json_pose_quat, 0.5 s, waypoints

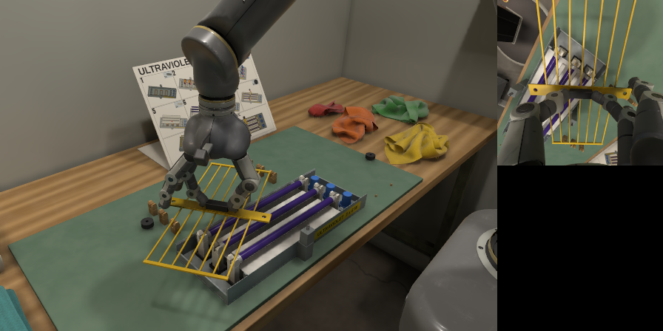R 533 99 145, 1 1 -100, 87 49 2, 37, tips 0 -30 175, 30 94 176, 0 30 178, -30 97 176. Base. Camera 82 494 565, 60 -63 -50, -72 -69 1
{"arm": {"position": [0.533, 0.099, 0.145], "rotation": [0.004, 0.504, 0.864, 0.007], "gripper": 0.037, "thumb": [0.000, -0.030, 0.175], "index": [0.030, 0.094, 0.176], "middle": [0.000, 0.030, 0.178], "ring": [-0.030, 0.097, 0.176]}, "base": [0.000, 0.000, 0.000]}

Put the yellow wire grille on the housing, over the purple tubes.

{"arm": {"position": [0.493, -0.009, 0.137], "rotation": [0.004, 0.713, 0.701, 0.004], "gripper": 0.022, "thumb": [0.000, 0.000, 0.163], "index": [0.030, 0.094, 0.177], "middle": [0.000, -0.014, 0.157], "ring": [-0.030, 0.096, 0.176]}}
